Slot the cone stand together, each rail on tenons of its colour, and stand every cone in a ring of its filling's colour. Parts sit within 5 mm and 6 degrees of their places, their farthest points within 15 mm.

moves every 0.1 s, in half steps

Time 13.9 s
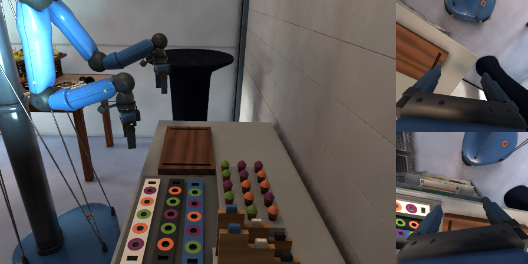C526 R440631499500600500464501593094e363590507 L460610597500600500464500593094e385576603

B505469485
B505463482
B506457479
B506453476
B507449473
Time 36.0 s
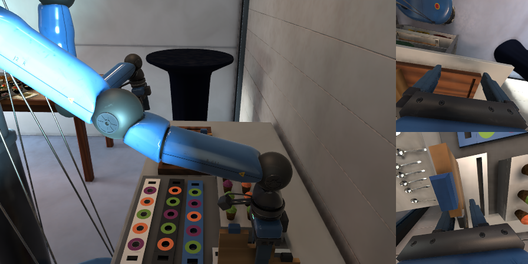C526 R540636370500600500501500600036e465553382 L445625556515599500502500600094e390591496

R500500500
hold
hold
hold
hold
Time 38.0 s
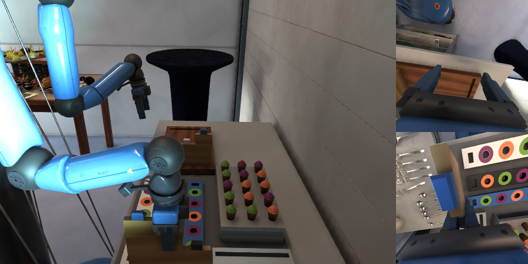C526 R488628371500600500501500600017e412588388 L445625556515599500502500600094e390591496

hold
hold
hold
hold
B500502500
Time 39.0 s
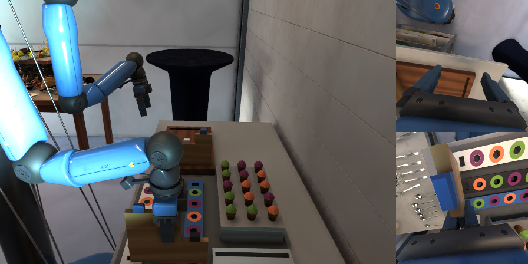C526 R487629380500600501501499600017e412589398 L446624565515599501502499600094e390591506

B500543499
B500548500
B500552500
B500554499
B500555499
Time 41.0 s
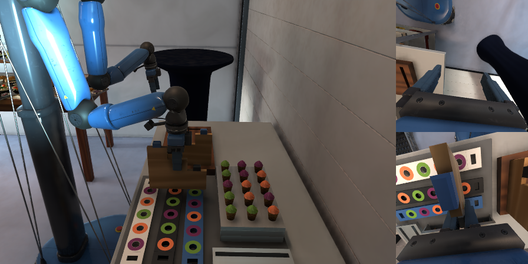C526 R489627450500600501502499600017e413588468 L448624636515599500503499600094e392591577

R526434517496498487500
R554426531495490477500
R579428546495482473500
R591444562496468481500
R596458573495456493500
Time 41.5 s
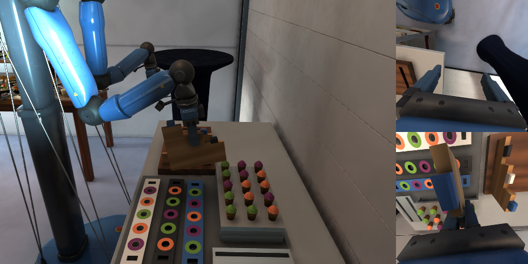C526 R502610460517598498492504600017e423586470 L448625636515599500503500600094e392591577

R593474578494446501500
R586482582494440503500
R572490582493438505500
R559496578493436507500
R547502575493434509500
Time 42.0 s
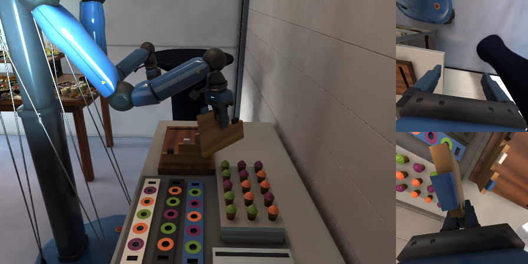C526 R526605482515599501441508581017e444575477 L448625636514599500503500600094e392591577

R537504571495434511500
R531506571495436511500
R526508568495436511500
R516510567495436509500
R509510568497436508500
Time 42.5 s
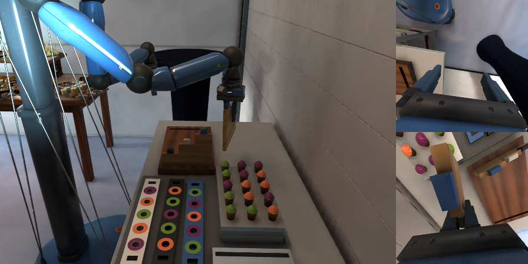C526 R536608503502600501403502524017e457563487 L448625636514599500503500600094e392591577

R503512569497434506500
R499510568500434502500
R493512568500434500500
R489512569500434500500
R481514572500436500500
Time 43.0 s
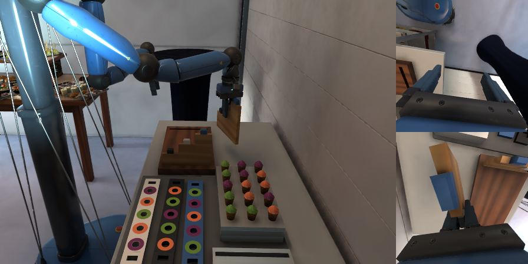C526 R535611522499600500408499461017e460557496 L448625636515599500503500600094e392591577

R472514573500436500500
R464516576500434500500
R458516579500434500500
R447518582500436500500
R437520585500436500500
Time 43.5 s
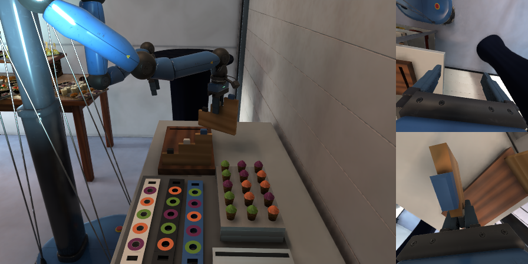C526 R525616544499600499448499415017e454558507 L448625636514599500503500600094e392591577

R424522587500438500500
R416524588500444500500
R413526584502452500500
R416526576502460500500
R428528559500476500500
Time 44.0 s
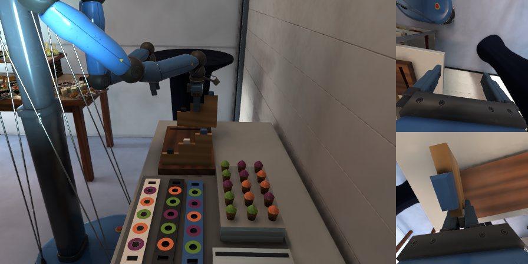C526 R502624567500600499496499400017e441564516 L448625637515599500503500600094e392591577

R444528541500490500500
R469520522
R489512507
R500506500
hold
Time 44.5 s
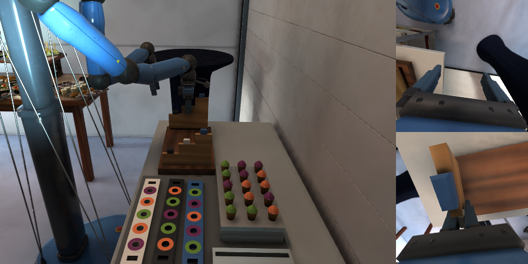C526 R494629573500600499501499400017e437566518 L448625636515599500503500600094e392591577

R500498500
hold
hold
R500500502
R502502502
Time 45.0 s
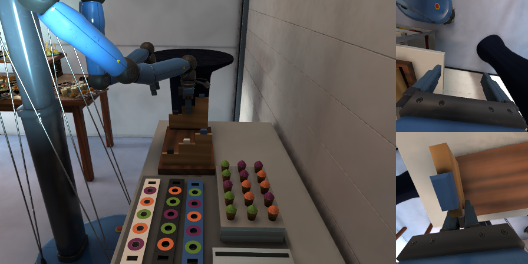C526 R494629573500600499501499400017e437565518 L448625636515599500503500600094e392591577

R501506504
R501512504502502500500
R501514504
R500516502
R500520498
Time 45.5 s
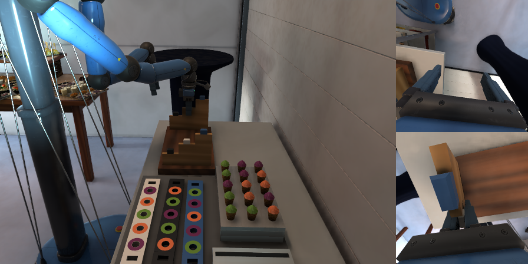C526 R495632574500600500500500400017e439564519 L447625636515599500503500600094e392591577

R500528498
R498534498
R498538498
R498544498
R499548496
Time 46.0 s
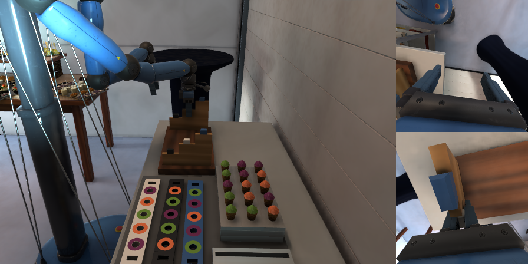C526 R495634575501600500500500400017e439563520 L447624636515599500503499600094e392591577

R497546496
R499542496
hold
hold
R499520496
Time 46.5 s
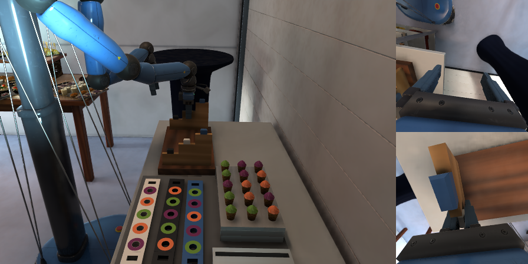C526 R495636575501600500500500400017e439563520 L447624636515599500503499600094e392591577

R498510498
R498508498
hold
hold
hold
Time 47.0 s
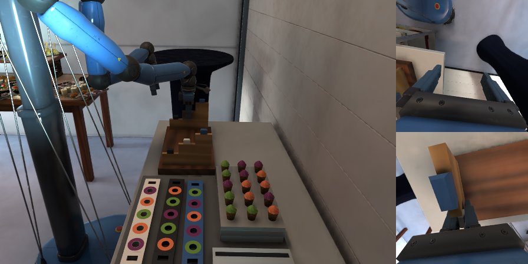C526 R495636575501600500500500400017e439564519 L448625636515599500503500600094e392591577

R500512498500500502500
R500516498
R501526496499500504500
R501534496
R499538496
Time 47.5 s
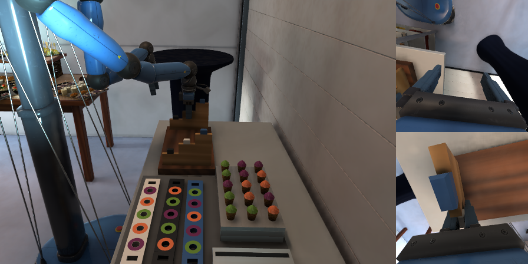C526 R495636575500600500500500400017e440562520 L447624636515599500503499600094e392591577

R499542494499500504500
hold
hold
hold
R499536496
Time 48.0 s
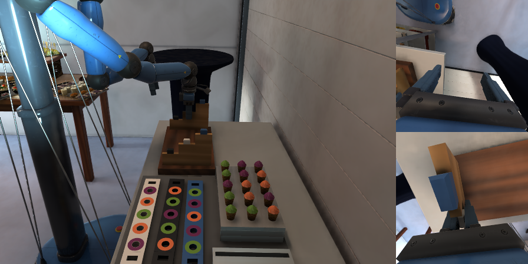C526 R495637575500600500500500400017e441561521 L447624636515599500503499600094e392591577

R499520496500500502500
R499506496500500500500
R498502498
hold
hold
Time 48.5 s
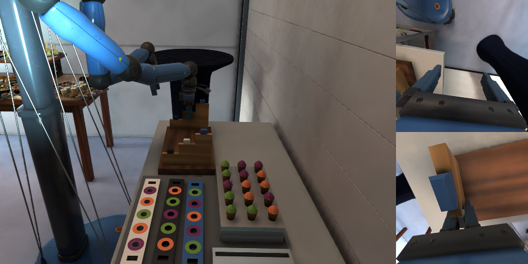C526 R495637575500600500500500400017e439564519 L448625637515599500503500600094e392591577

hold
R500498500
hold
hold
hold
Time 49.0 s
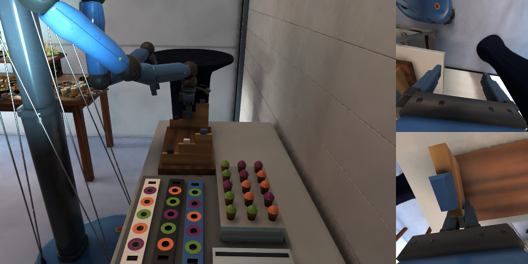C526 R495637575500600500500500400017e439563519 L448625636515599500503500600094e392591577

R500500500500500500540
R500500500500500500540
R500500500500500500540
R500500500500500500540
R500500500500500500540
R498500500500500500527
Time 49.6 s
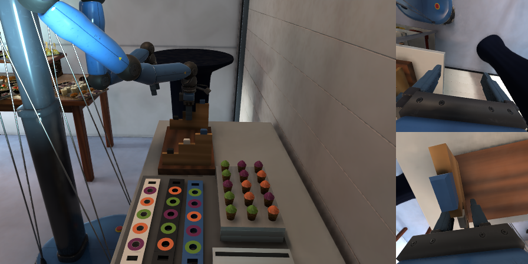C526 R495637575500600500500500400047e439563519 L448625636515599500503500600094e392591577

hold
hold
R500500498
R500496498
R498490498
R496466498
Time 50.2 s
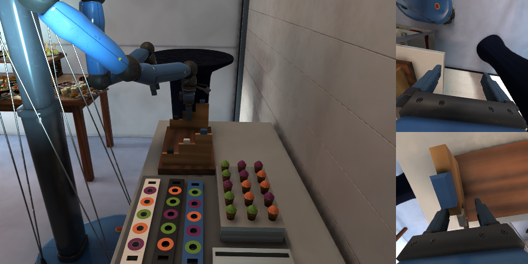C526 R495635574500600500500500400059e439564519 L448625636515599500503500600094e392591577

R497438496
R490426481502502496500
R481428459507504493500
R470442432507510493500
R462458404507520493500
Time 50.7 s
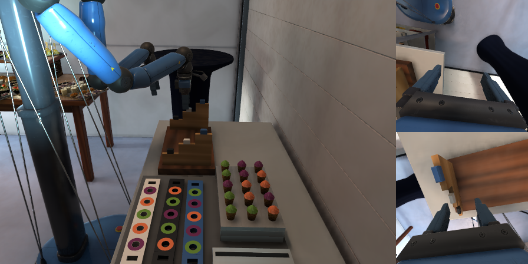C526 R491618566504600504496504400059e431574510 L448625637515599500503500600094e392591577

R458476386507530495500
R459492378504536497500
R461502376502538500500
R466510375502542502500
R472516373502546502500
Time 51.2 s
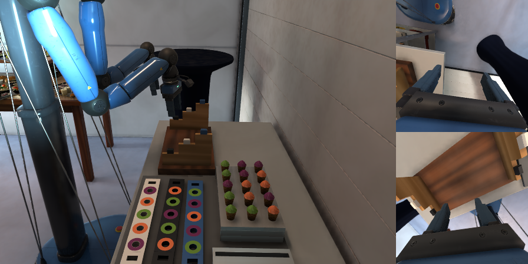C526 R480615533509599507464510407059e414587488 L448625636515599500503500600094e392591577

R476520372500548502500
R480524372500548502500
R484526371500550502500
R488528369500550502500
R492530372498550502500
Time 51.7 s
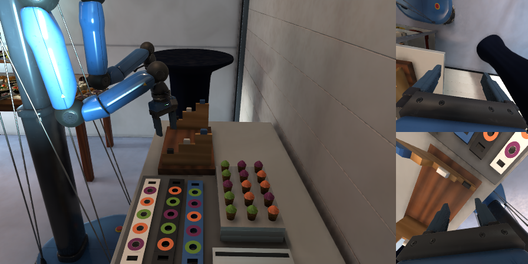C526 R475620502510599504429510430059e398591475 L448625636515599500503500600094e392591577

R496532372497550506500
R500532371497548508500
R506532372499546510500
R510534372499544510500
R516536373499542508500
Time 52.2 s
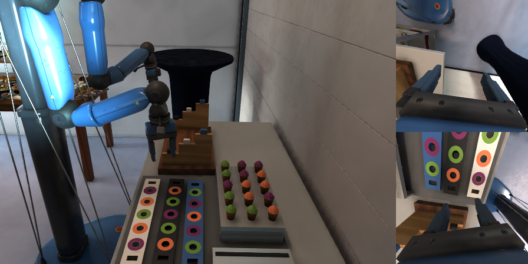C526 R476629464503600501404503472059e397591473 L448625636515599500503500600094e392591577

R520538376499540506500
R524540378499536504500
R527544381498530504500
R526548392498522502500
R523552416498512500500
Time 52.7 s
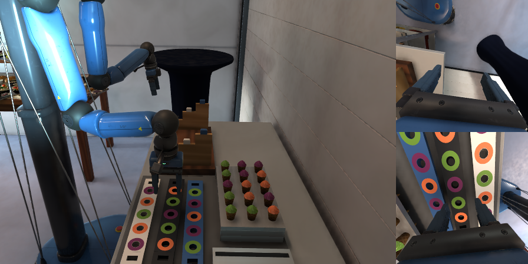C526 R482641432499600501400499502059e410589465 L448625636515599500503500600094e392591577

R515544445498506500500
R507528475
R501516494
hold
hold
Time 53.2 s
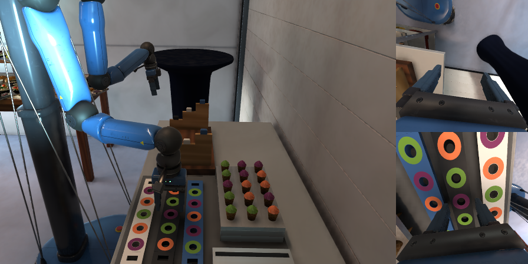C526 R484648425499600500400499504059e414588462 L448625636515599500503500600094e392591577

hold
hold
hold
R500500498
R500500498
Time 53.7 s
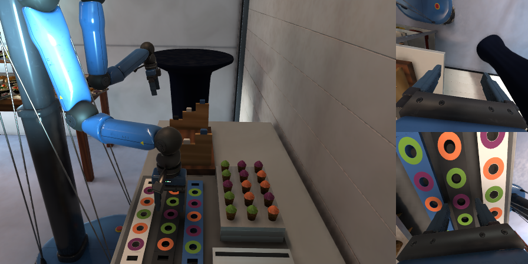C526 R484648424499600500400499504059e414588462 L448625636515599500503500600094e392591577

hold
hold
R502502498
R502508498
R500518500
R500528500
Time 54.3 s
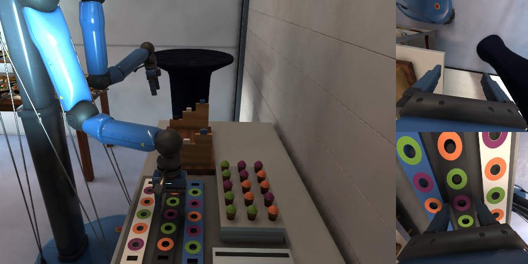C526 R484650424499600500400499504059e414588462 L448625636515599500503500600094e392591577

R500528500
R500520500
R500512500
R500506500
hold
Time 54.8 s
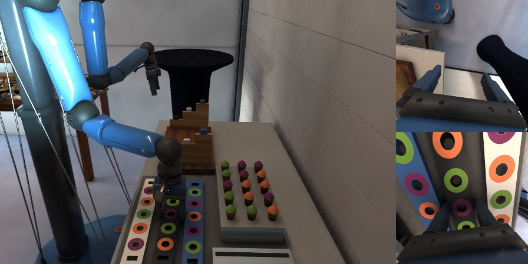C526 R485655424499600500400499504059e415587462 L448625636515599500503500600094e392591577

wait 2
R500500500500500500460
R500500500500500500460
R500500500500500500460
hold
R500500500500500500490
R500500500500500500490
R500496500500500500490
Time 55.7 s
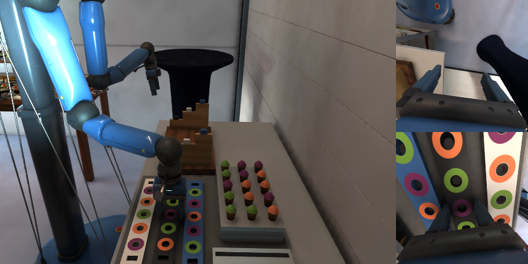C526 R485655424499600500400499504054e415587461 L448625636515599500503500600094e392591577

R500490500
R498472502
R495444505
R489418521
R477406541
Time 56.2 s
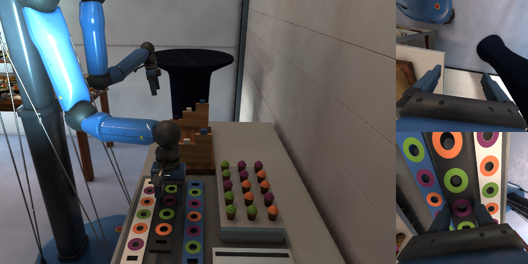C526 R483641427500600500400500504054e413588463 L448625636514599500503499600094e392591577

R463412566
R457430587
R455452603500498498500
R457470613
R462484620502498498500
